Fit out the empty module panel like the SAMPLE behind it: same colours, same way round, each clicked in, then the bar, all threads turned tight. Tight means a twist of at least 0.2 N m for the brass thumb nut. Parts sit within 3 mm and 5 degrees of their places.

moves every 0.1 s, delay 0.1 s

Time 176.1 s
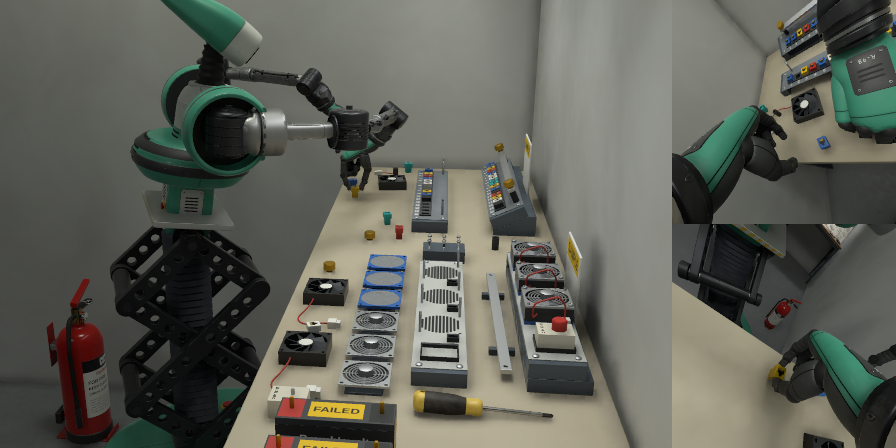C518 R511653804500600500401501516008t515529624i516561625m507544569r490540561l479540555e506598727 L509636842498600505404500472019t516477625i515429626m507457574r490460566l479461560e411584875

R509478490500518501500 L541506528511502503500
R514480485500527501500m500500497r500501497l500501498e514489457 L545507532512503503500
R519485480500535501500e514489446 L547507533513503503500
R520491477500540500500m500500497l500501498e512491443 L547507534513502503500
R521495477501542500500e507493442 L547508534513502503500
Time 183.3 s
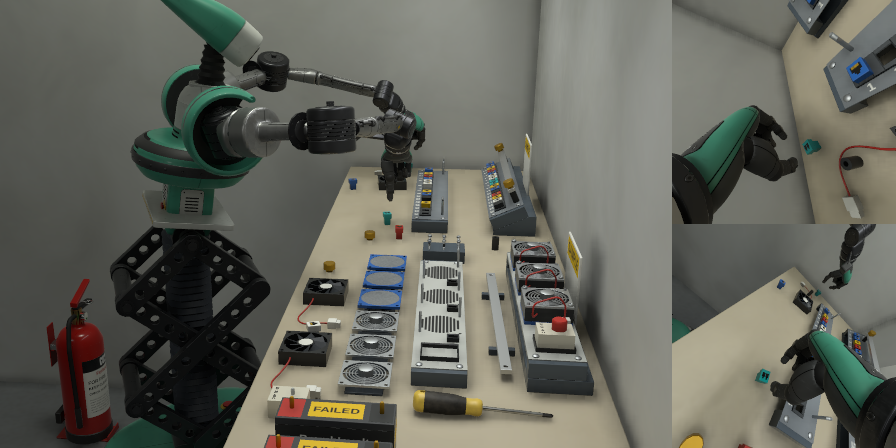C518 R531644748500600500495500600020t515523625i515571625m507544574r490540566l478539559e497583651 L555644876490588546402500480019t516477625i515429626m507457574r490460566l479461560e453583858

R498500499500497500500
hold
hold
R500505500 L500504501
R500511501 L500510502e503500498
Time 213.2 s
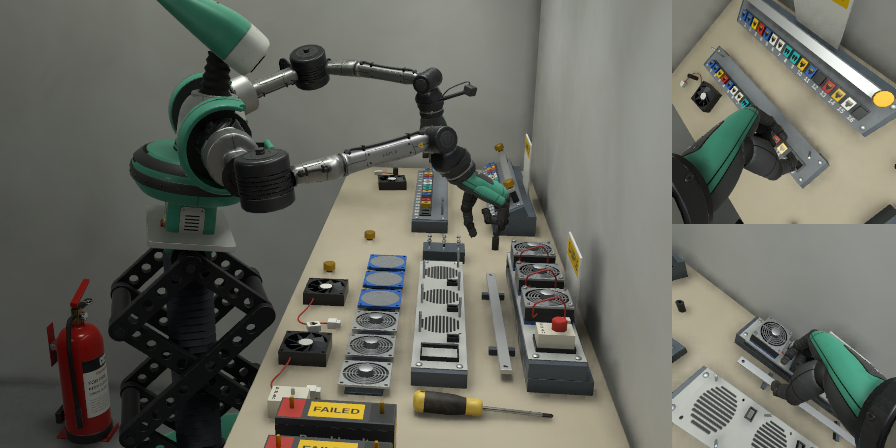C518 R570630623500599514600500501017t515524624i515569625m507544574r490540566l478539559e467592579 L566630746495587452467453418017t515476625i515430625m506457574r490460566l478460559e485572786

B495441482
B495441483
B496441482
B496442483
B495445483
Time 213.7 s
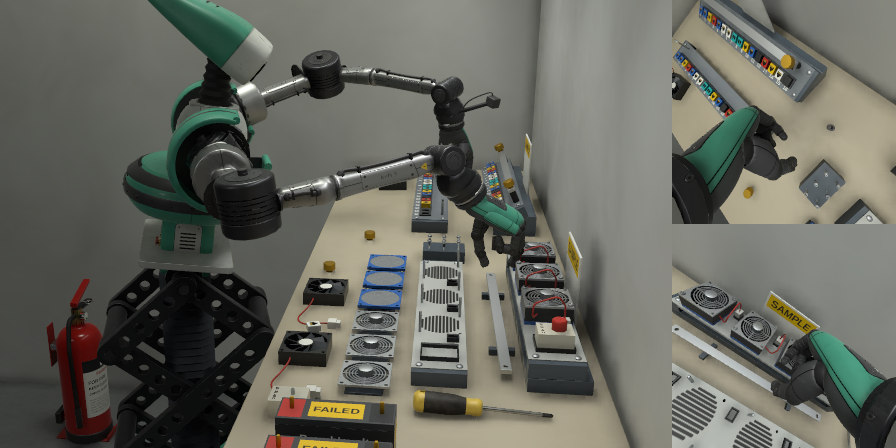C518 R568630583501599514600500495017t515524624i515569625m507544574r490540566l478539559e463592546 L572630705492587452462453420017t515476625i515430625m506457574r490460566l478460559e494572750

B495448485
B496450485
B497454486
B497458488
B497463489
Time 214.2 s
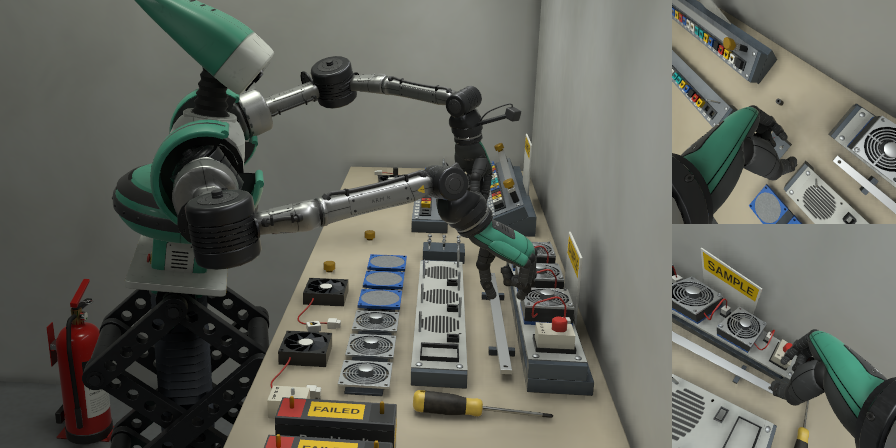C518 R564630548502599514599500489017t515524624i515569625m507544574r490540566l478539559e457592518 L575630670489588453458453422017t515476625i515430625m506457574r490460566l478460559e499572721

B498468491
B498474492
B498480494
B499486496
B500492498
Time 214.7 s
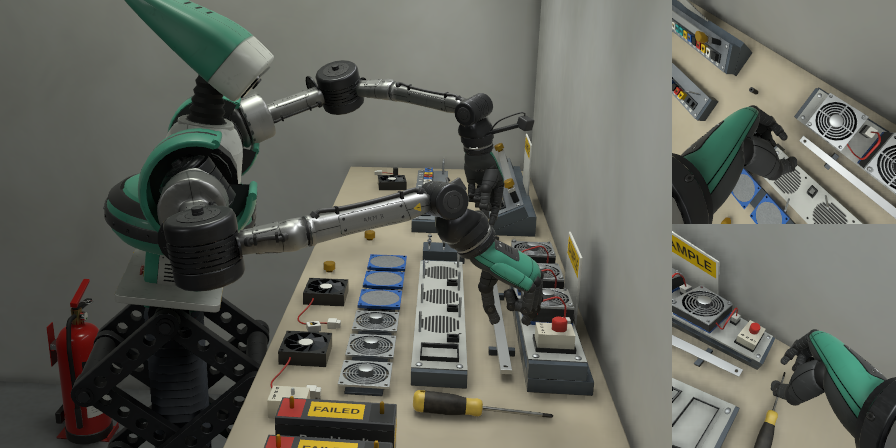C518 R562630530502599514599500487017t515524624i515569625m507544574r490540566l478539559e454592504 L576630651488588453455453424017t515476625i515430625m506457574r490460566l478460559e501572706

hold
hold
hold
hold
hold
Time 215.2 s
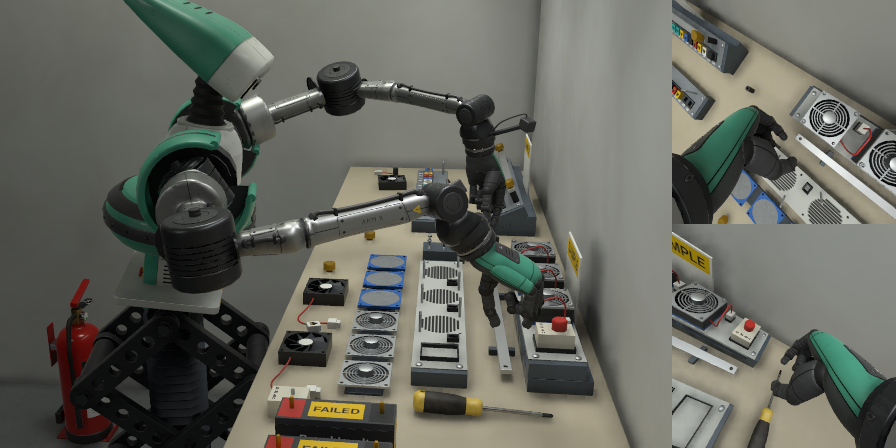C518 R562630529502599514599500486017t515524624i515569625m507544574r490540566l478539559e454592504 L576630651488587453455453424017t515476625i515430625m506457574r490460566l478460559e501572705

hold
R500500500
hold
hold
hold
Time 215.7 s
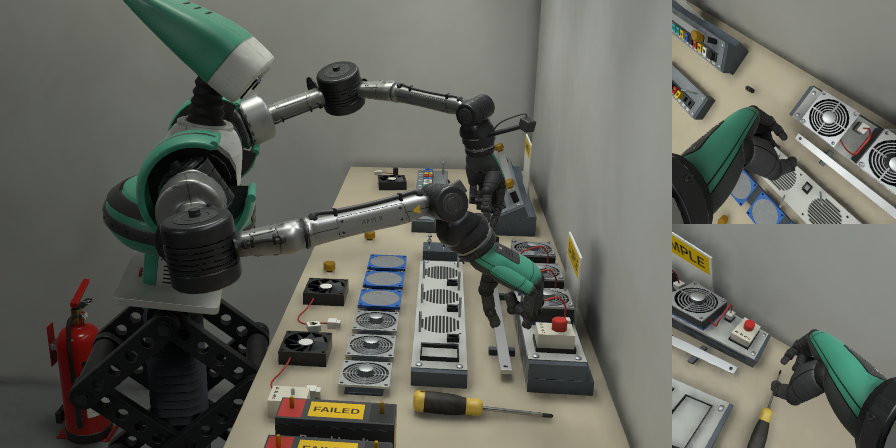C518 R562630529502599514599500486017t515524624i515569625m507544574r490540566l478539559e454592504 L576630650488587453455453424017t515476625i515430625m506457574r490460566l478460559e501572705

R500508502 L499507502
R501517505500499500500 L499515505
R502528508 L499524509500499500500
R503533510500499500500 L499527510500498500500
R503530509500499500500 L499526508
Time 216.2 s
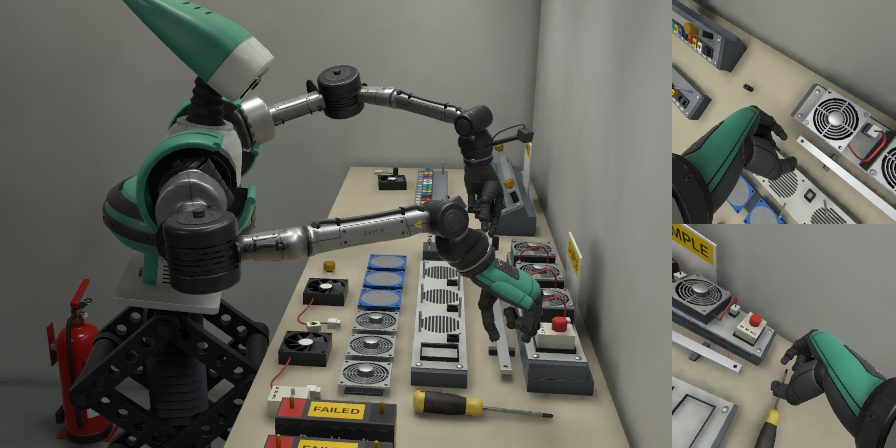C518 R562641531502599514599500488017t515524624i515569625m507544574r490540566l478539559e455593504 L576639653488587453456453423017t515476625i515430625m506457574r490460566l478460559e502575708

R502522507 L499519507
R500512503 L499510504
hold
hold
R500499500
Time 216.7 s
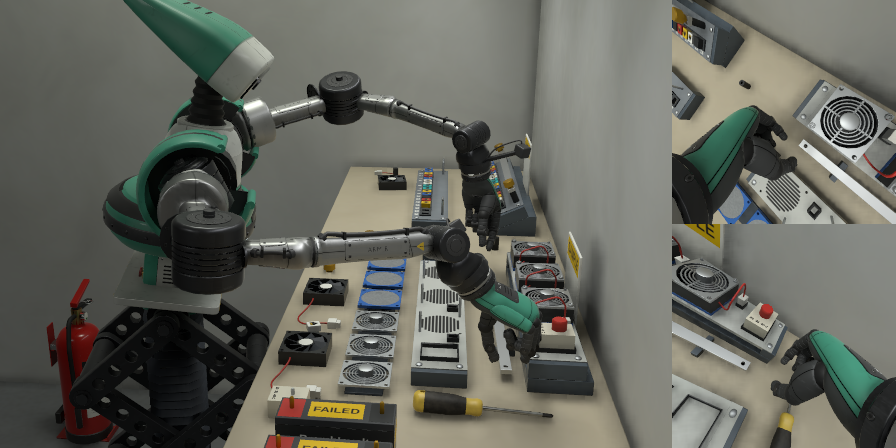C518 R563647533502599514599500488017t515524624i515569625m507544574r490540566l478539559e456593504 L575644655489587453456453423017t515476625i515430625m506457574r490460566l478460559e502578710

L500501499
L500505498
L500510496
L501517493e504504492
L502522492
L501521493
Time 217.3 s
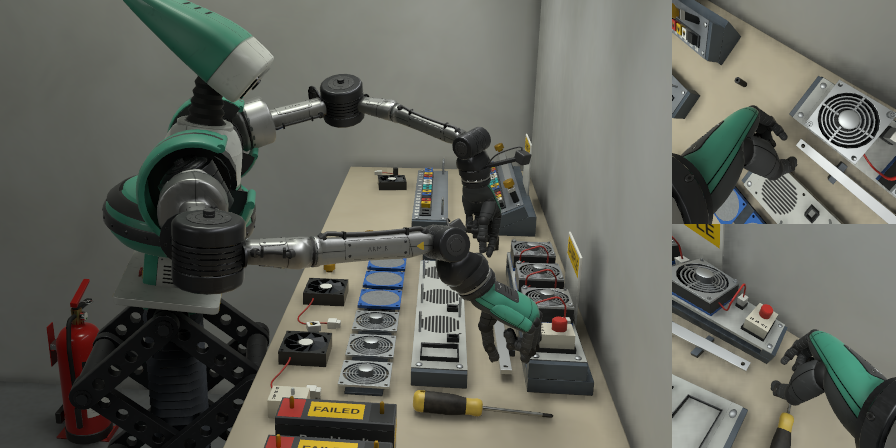C518 R563647533502599514599500488017t515524624i515569625m507544574r490540566l478539559e456593504 L576650653489587453456453423017t515476625i515430625m506457574r490460566l478460559e503580707

L500517495500499500500
L499512495
L499507494
L499503491
L499501489
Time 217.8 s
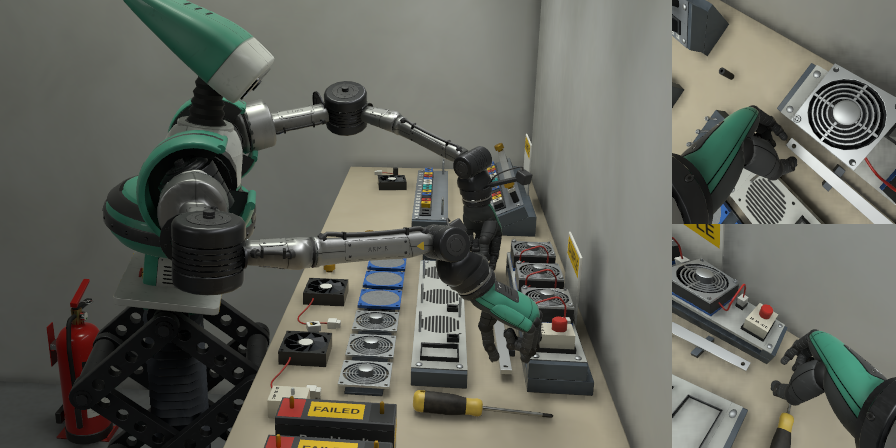C518 R563647533502599514599500488017t515524624i515569625m507544574r490540566l478539559e456593504 L576657650489587453457453423017t515476625i515430625m506457574r490460566l478460559e504583705

L499500488
L498500489
L499500491
L499500494
hold
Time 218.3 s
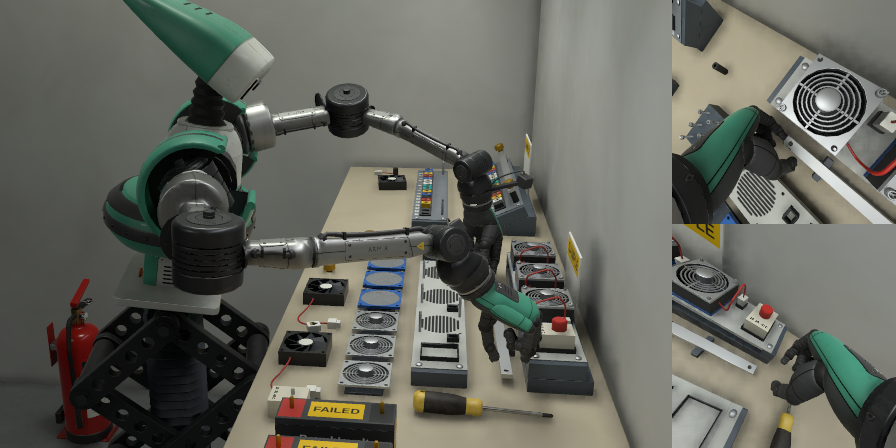C518 R563647533502599514599500488017t515524624i515569625m507544574r490540566l478539559e456593504 L575657645489588453457453423018t515476625i515430625m506457574r490460566l478460559e505583701

Li500502500
hold
hold
L500499497
L499499493
L498500489
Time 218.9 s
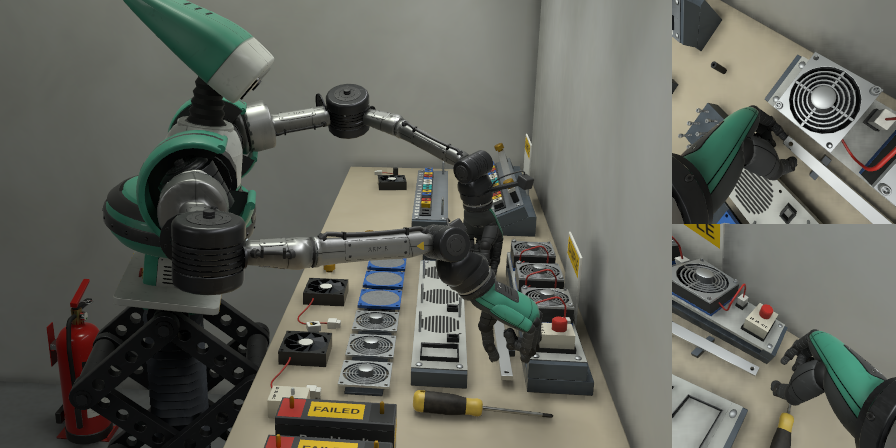C518 R563647533502599514599500488017t515524624i515569625m507544574r490540566l478539559e456593504 L575657643489587453457453423017t515476625i515430626m506457574r490460566l478460559e505583701

L498500487
L498499486i499502499
L499499485
L499499485
L498499485i500502500e501498488
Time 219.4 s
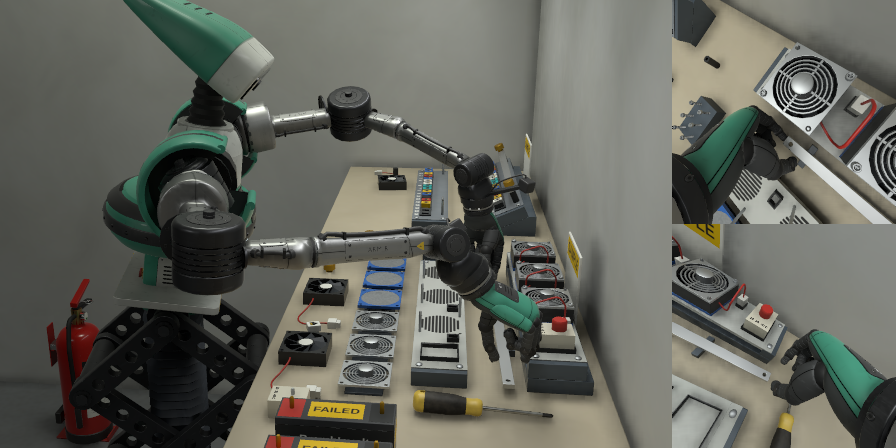C518 R563647533502599514599500488017t515524624i515569625m507544574r490540566l478539559e456593504 L574657636489587453457453423017t515476625i514431625m506457574r490460566l478460559e506584696

L498499486
L498499487
L498500489
L499499492i501501500
L500500496
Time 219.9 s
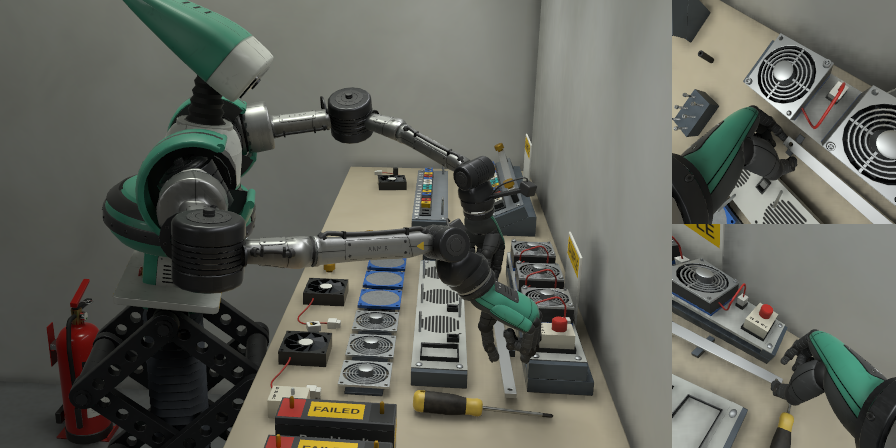C518 R563647533502599514599500488017t515524624i515569625m507544574r490540566l478539559e456593504 L573657630489588453457453423017t515476625i515431625m506457574r490460566l478460559e507584691

hold
L500497501
L500494502
L500488503
L500482504i499500500
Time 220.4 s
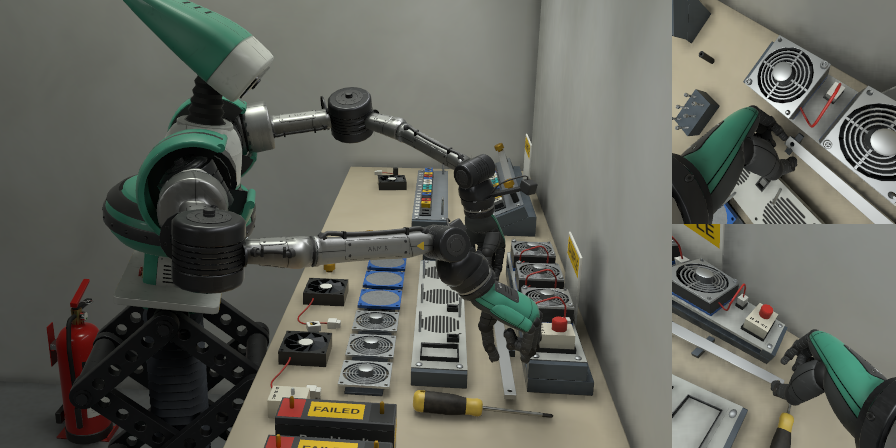C518 R563647533502599514599500488017t515524624i515569625m507544574r490540566l478539559e456593504 L573654630489587453457453423017t515476625i515431625m506457574r490460566l478460559e506583691

L500475503i500499500
L500472502
L500475501e497486500
L500482501
L500491501501501500500
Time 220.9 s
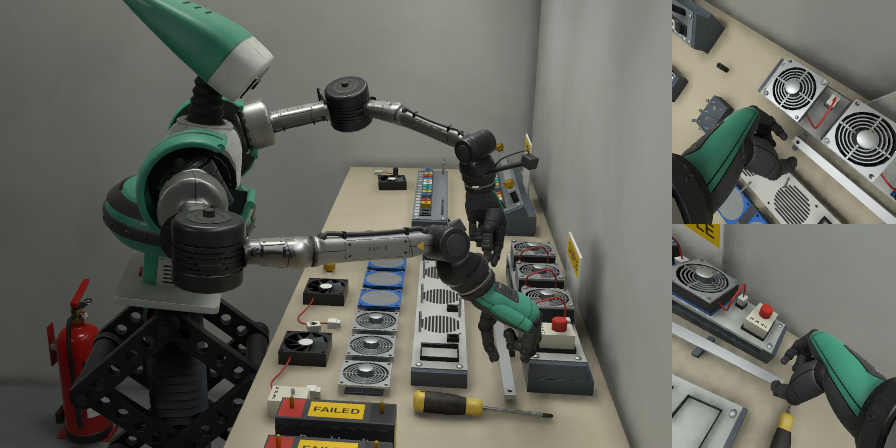C518 R563647533502599514599500488017t515524624i515569625m507544574r490540566l478539559e456593504 L574642631489588453457453423017t515476625i516430625m506456574r490460566l478460559e505577692

hold
L500500500500500500500
hold
R500501500 L499499501
R500505498 L496498507501502500500
R500510496 L492497515502505499500
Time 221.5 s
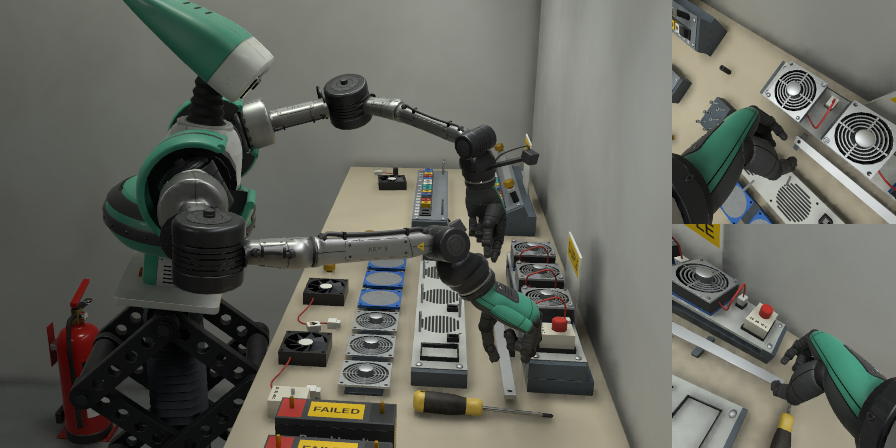C518 R563648533502599514599500488017t515524624i515569625m507544574r490540566l478539559e456593504 L573641632489588454456454423017t515476625i516430625m506456574r490460566l478460559e505576694

R500516493 L486495528504508499500
R500521492500499500500 L481492540506511498500
R500521495 L477491548507514498500e481483545
R500518498 L474491553508515497500
R500512499 L473491555508515497500
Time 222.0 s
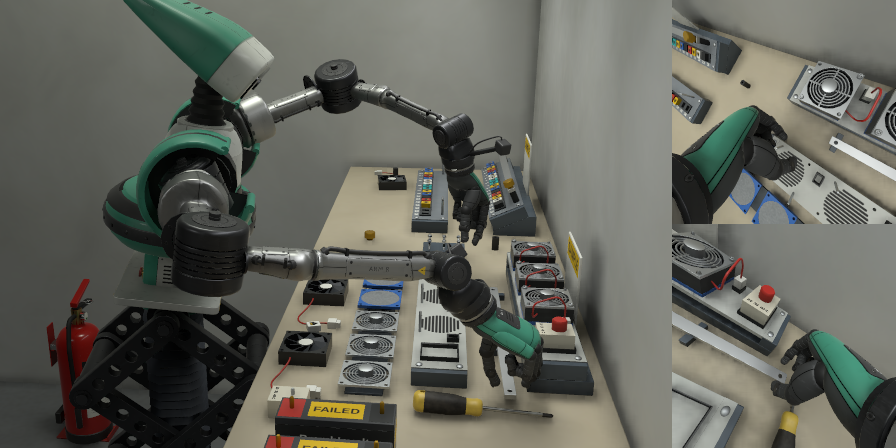C518 R563657530501599514599500489017t515524624i515569625m507544574r490540566l478539559e457594504 L563638654484593466439464430017t515476625i516430625m506456574r490460566l478460559e497569715

R499508500 L472491555507516496500
L472490555507516496500e462495548
L472490555507516496500e458498545
L472491554507516495500e454504543
L472492555507516495500e449512542
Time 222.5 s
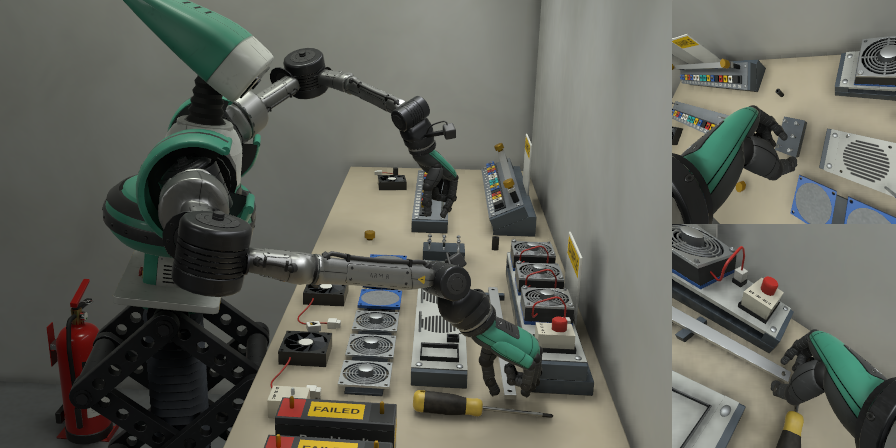C518 R563660530502599514599500489017t515524624i515569625m507544574r490540566l478539559e457594504 L549634683485597482418478447017t515476625i516430625m506456574r490460566l478460559e476568740

L472491555507515495500e445518539
L472491555506515494500
L472491555506515494500
L471492556505515494500
R500500500 L473492552505514494500
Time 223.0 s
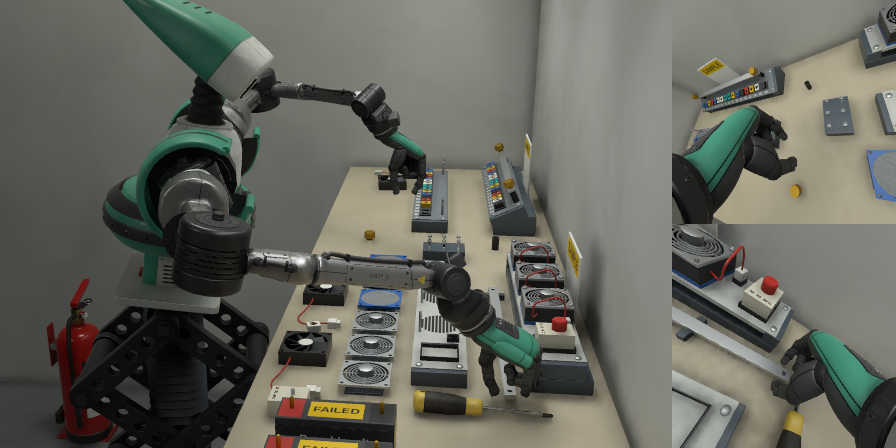C518 R563660530502599514599500489017t515524624i515569625m507544574r490540566l478539559e457594504 L535629713493600495405492470017t515476625i516430625m506456574r490460566l478460559e445585758

L476493546504513495500
L483495534503510496500
L489497522502506497500
L495499510501503499500
L498499503
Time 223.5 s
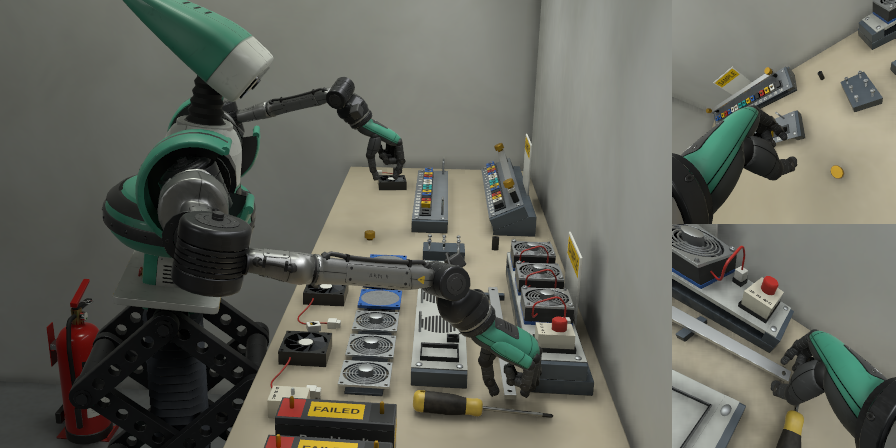C518 R563660530502599514599500489017t515524624i515569625m507544574r490540566l478539559e457594504 L528627729501600500401500485017t515476625i516430625m506456574r490460566l478460559e428600759

hold
L500500500
Rt500502500i500499500
Rt500504500i500496500
hold
Rt500504500i500496500
Rt500503500i500496500
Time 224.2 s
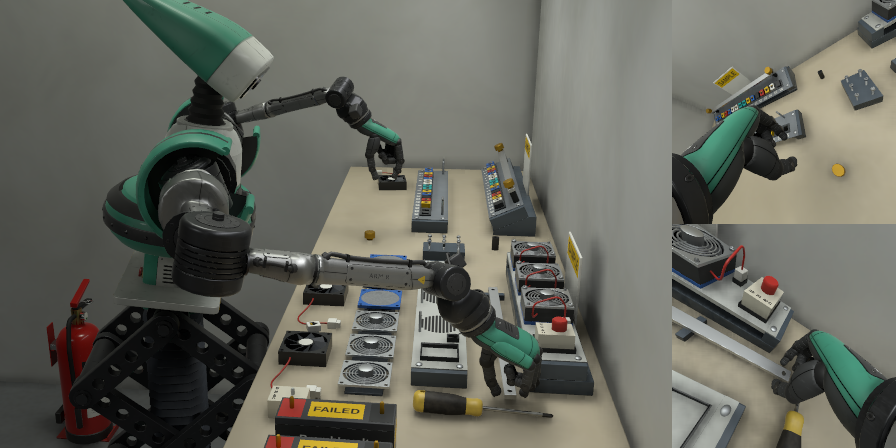C518 R563660530502599514599500489013t515527624i515567625m507544574r490540566l478539559e457594504 L528627729500600500401500485017t515476625i516430625m506456574r490460566l478460559e428600759

Rt500503500
Rt499503500i500496500
Rt499504500i500496500
Rt500504500i501496500
Rt501503499i501497499
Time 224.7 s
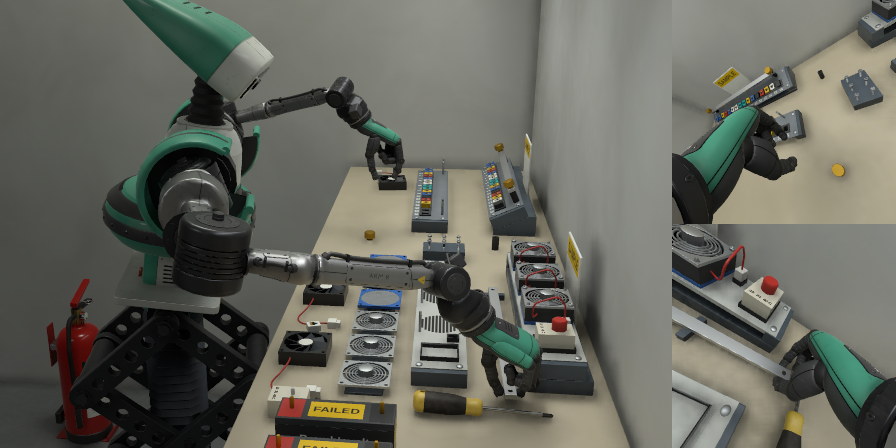C518 R563660530502599514599500489006t515531625i515562626m507544574r490540566l478539559e457594504 L528627729500600500401500485017t515476625i516430625m506456574r490460566l478460559e428600759

Rt501511496i502489496m500500497r500500498l501501498
Rt502519493i503481492r500500497
Rt502521492i503480492m500500497l501500497
Ri503480492m500500497r500500497l500500498
Rm500500497r500500497l500500498
Rm500500497r500500497l500500498
Rm500500497r500500497l501501498
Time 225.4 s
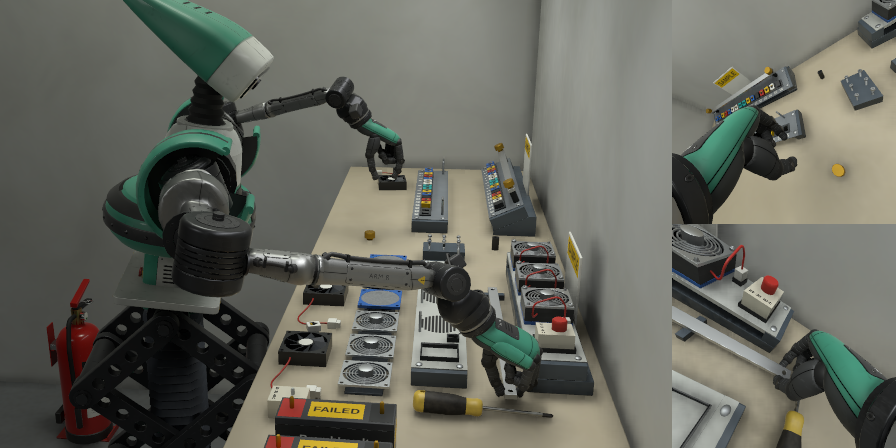C518 R563660530502599514599500489004t515533624i516560625m507544568r490540561l479540555e457594504 L528627729500600500401500485017t515476625i516430625m506456574r490460566l478460559e428600759

hold
R500497500m500500497r500501497l500501498
R500494500501501500500
R500486500502501500500m500500497l500500498
R500478501502500500500
R500466502503500500500m500501498r500501499l500501499
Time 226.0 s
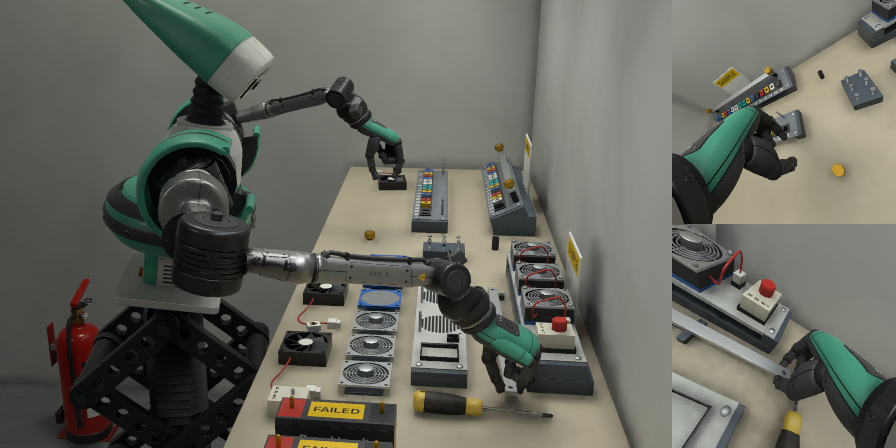C518 R563656530502599515599500488004t515533624i516560625m507544564r490541557l479541552e456594504 L528627729500600500401500485017t515476625i516430625m506456574r490460566l478460559e428600759

R500459504504500500500
R500454506505500499500
R500452509505500499500r499501499l500500499
R501451511505499500500
R501452514506499500500
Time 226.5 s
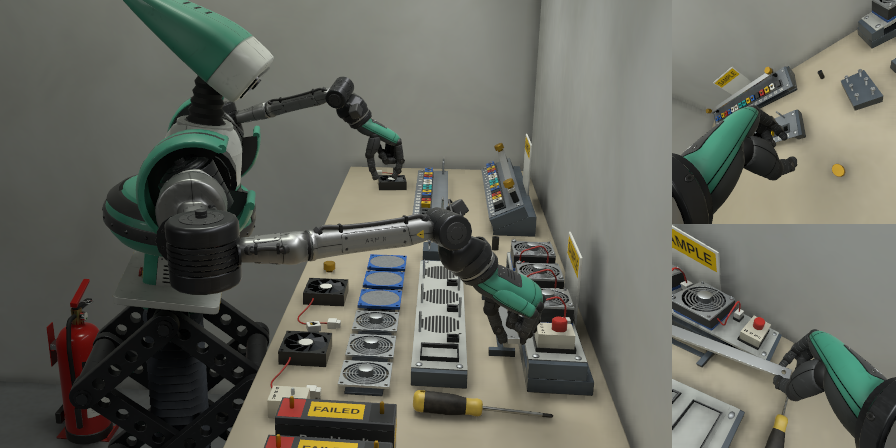C518 R563634534503597523599500488004t515533624i516560625m507545563r490542556l478542551e455592504 L528627729500600500401500485017t515476625i516430625m506456574r490460566l478460559e428600759

R501453516506500500500
R502454519505500500500
R502455522505500500500e511485504 Le500500501
R502457524505500499500e511483505
R502457525506500499500
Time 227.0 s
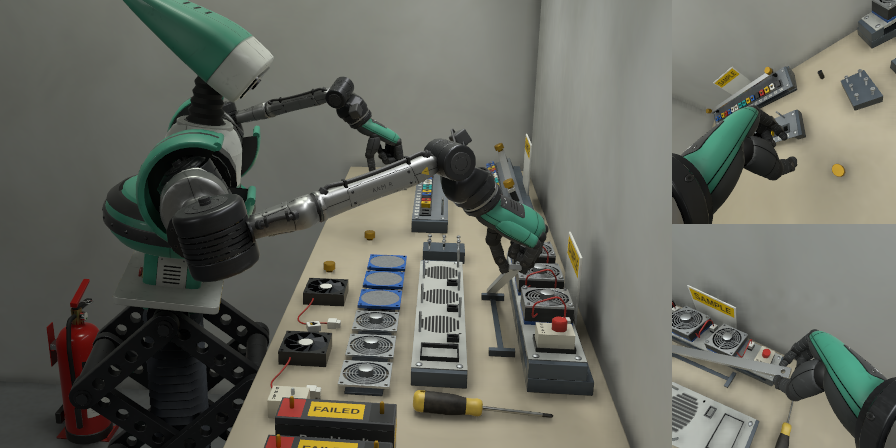C518 R565610544504595532599500488004t515533624i516560625m507545563r490542556l478542551e461586506 L528627729500600500401500485017t515476625i516430625m506456574r490460566l478460559e428600759

R502460527506500500500
R503461530506500500500
R503463532505500500500
R503464534505499499500
R503466536505499499500e514480512
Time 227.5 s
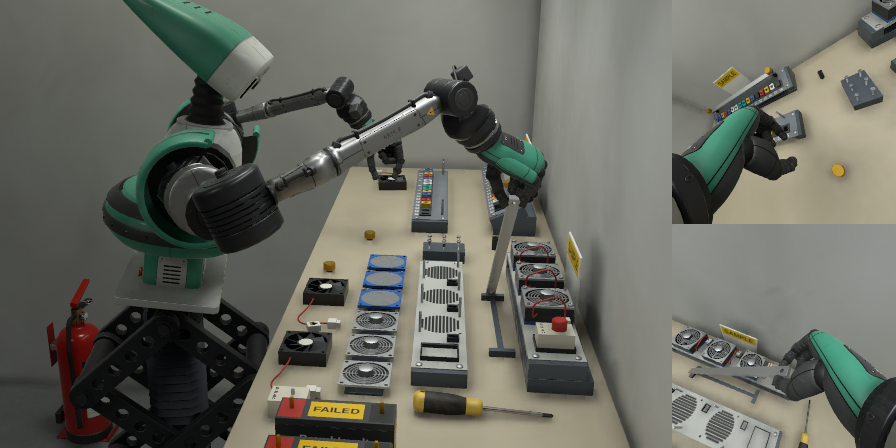C518 R566591558504592540599501488004t515533624i516560625m507545563r490542556l478542551e467579509 L528627729500600500401500485017t515476625i516430625m506456574r490460566l478460559e428600759

R503468537506500499500e514479513
R503470538506500500500
R504473538505500500500
R504478536505500499500
R503483530504500499500
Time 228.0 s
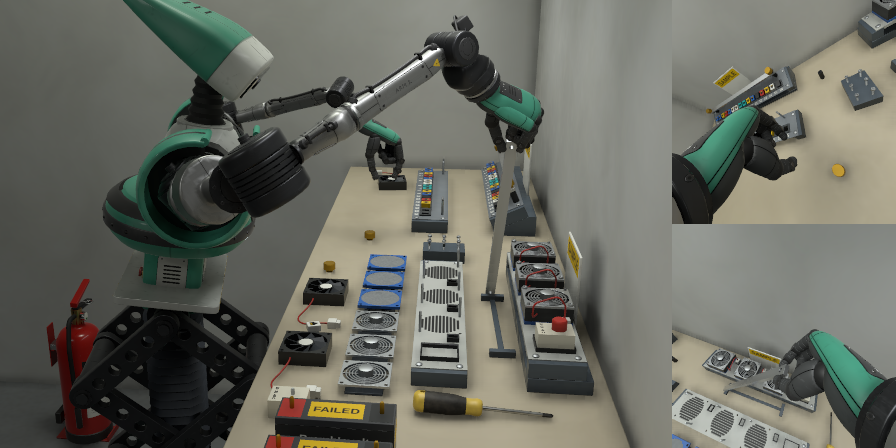C518 R569574580505587549599501489004t515533624i516560625m507545563r490542556l478542551e477567518 L528627729500600500401500485017t515476625i516430625m506456574r490460566l478460559e428600759

R501488523503500500500 L500499500
R500492513502500500500
R500495506
hold
hold
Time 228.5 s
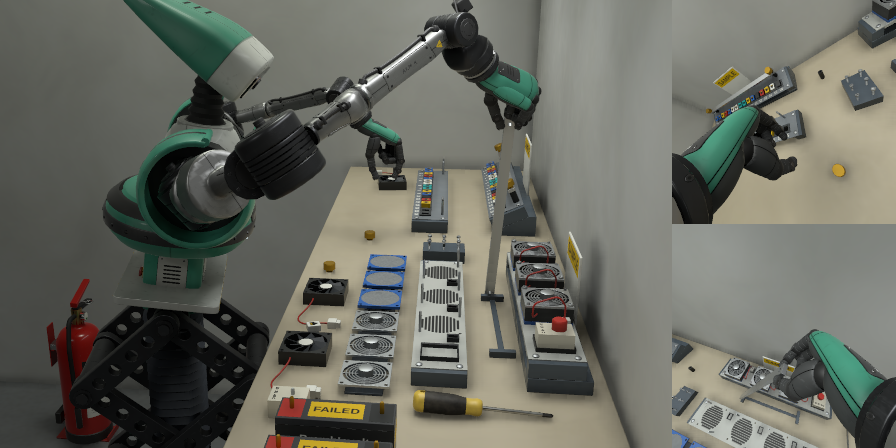C518 R570569588505585552599500489004t515533624i516560625m507545563r490542556l478542551e480565521 L528627729500600500401500485017t515476625i516430625m506456574r490460566l478460559e428600759

hold
R500499503501500500500
R500497506
R500495510501500500500e500494504
R501494513502500499500
R501492518503500499500
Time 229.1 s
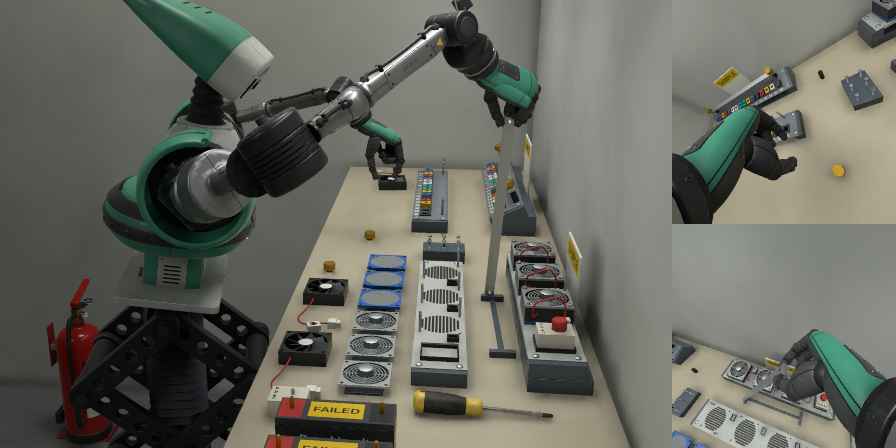C518 R570568591506584553599500489004t515533624i516560625m507545563r490542556l478542551e480563522 L528627729500600500401500485017t515476625i516430625m506456574r490460566l478460559e428600759

R502491521
R502491525503500500500
R503491529504500500500
R503490532504500499500
R503489533504500499500e508488517
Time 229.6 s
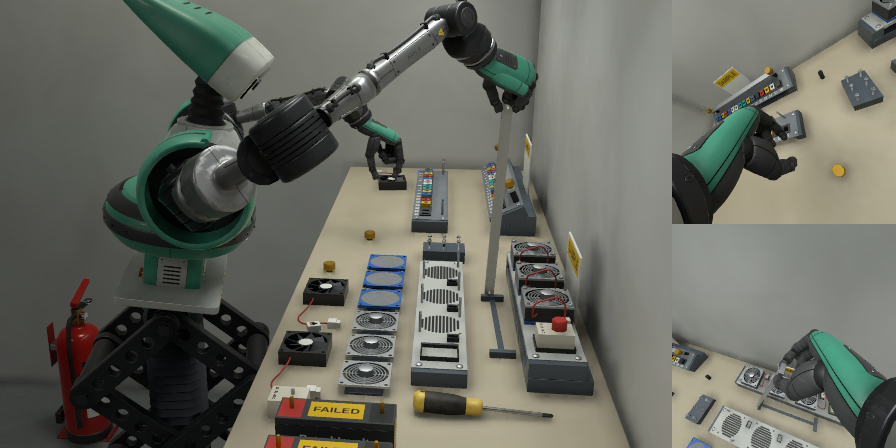C518 R572564605506581558599500489004t515533624i516560625m507545563r490542556l478542551e485559529 L528627729500600500401500485017t515476625i516430625m506456574r490460566l478460559e428600759

R502489531504500499500
R502489529503500500500
R502490526503500500500
R502489523503500500500
R501487518
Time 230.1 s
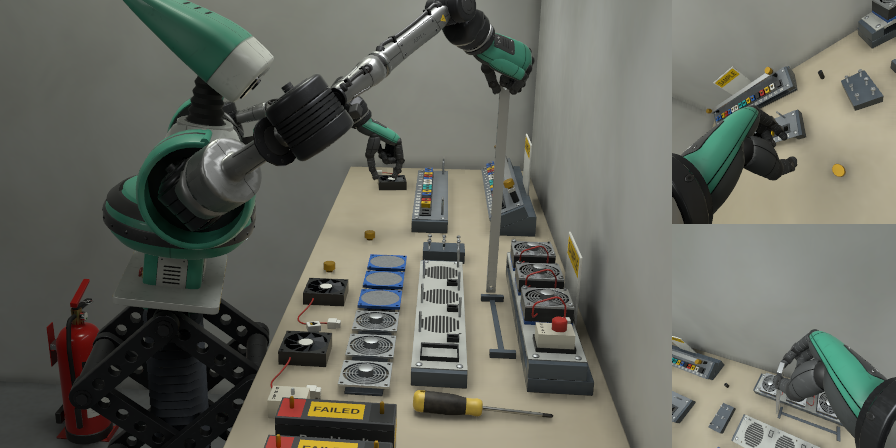C518 R574558620507578562599500489004t515533624i516560625m507545563r490542556l478542551e490555538 L528627729500600500401500485017t515476625i516430625m506456574r490460566l478460559e428600759

R500484514502500499500
R499481510502500499500
R499479507
R496479503501500500500
R493479501501499500500e496492505
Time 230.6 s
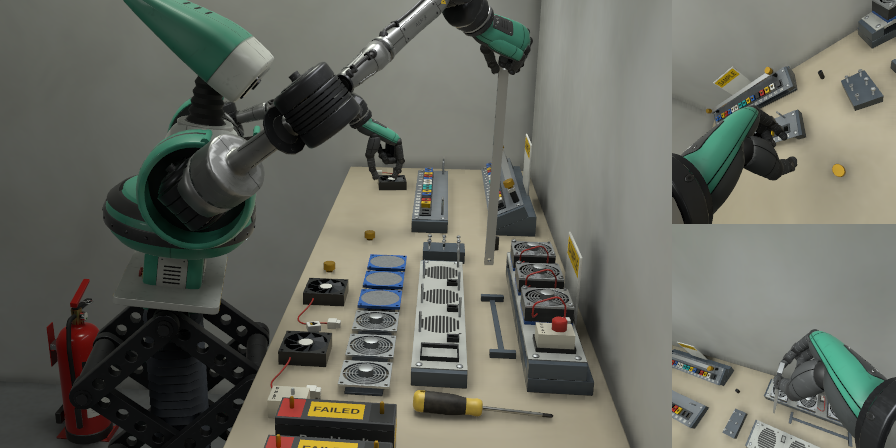C518 R574549626507577564599500489004t515533624i516560625m507545563r490542556l478542551e491551544 L528627729500600500401500485017t515476625i516430625m506456574r490460566l478460559e428600759

R488480498501497500500e494492501
R484481497500496499500
R480484496501495499500
R477487495501495500500t504520493r500501500
R474490494501494501500
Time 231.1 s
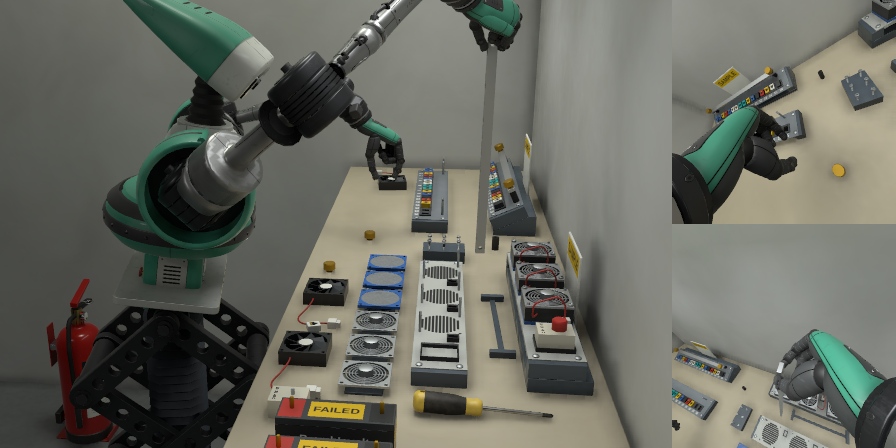C518 R566540626503576565600500495004t515533624i516560625m507545563r490542556l478542551e488549542 L528627729500600500401500485017t515476625i516430625m506456574r490460566l478460559e428600759

R471493495501493500500
R470496494501493500500
R471498494501493500500
R474499495501493500500e491504486
R477500496500494501500
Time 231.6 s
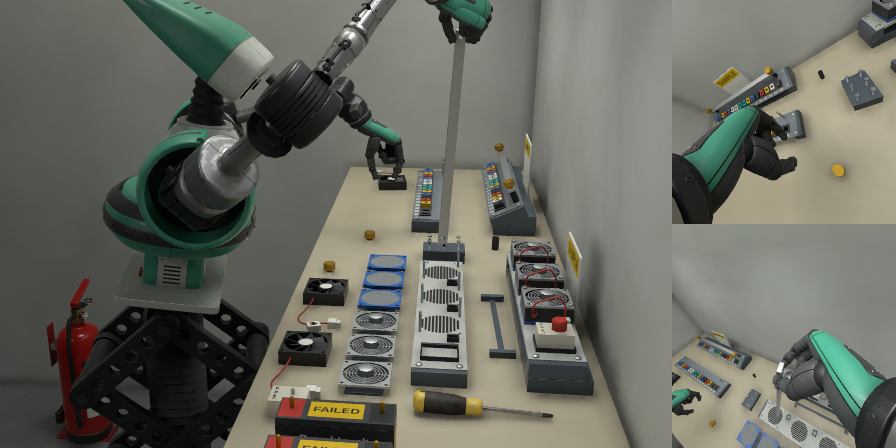C518 R551538623496575567600499507004t516533624i516560625m507545563r490543556l478542551e484552534 L528627729500600500401500485017t515476625i516430625m506456574r490460566l478460559e428600759

R481499497500495500500
R485499497501496500500
R489500498
R493500498500498501500
R496499499
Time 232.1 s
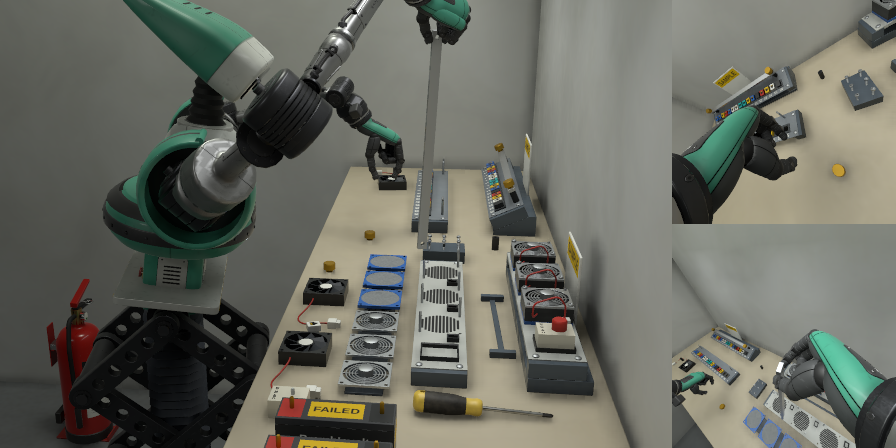C518 R543538622491574567599500514004t516533624i516560625m507545563r490543556l478542551e481553530 L528627729500600500401500485017t515476625i516430625m506456574r490460566l478460559e428600759

hold
hold
hold
hold
B498503501
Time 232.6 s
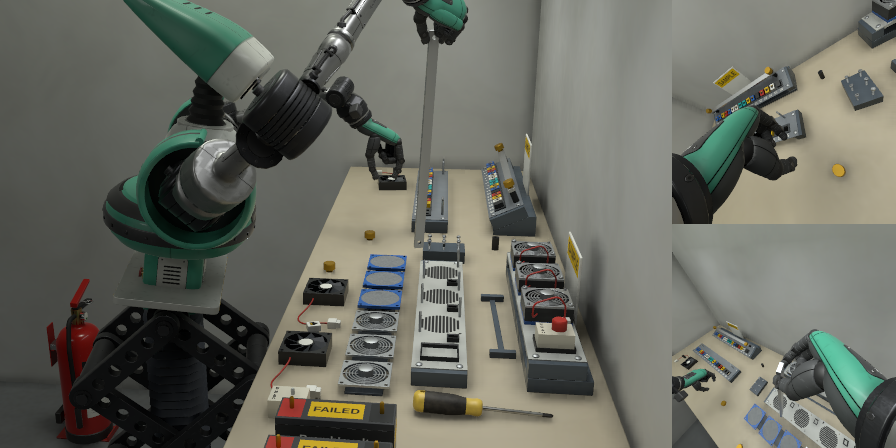C518 R542538622490574566599500515004t516533624i516560625m507545563r490543556l478542551e481553530 L528627729500600500401500485017t515476625i516430625m506456574r490460566l478460559e428600759

B496507503
B493511504
B491515505
B489519506
B488522508
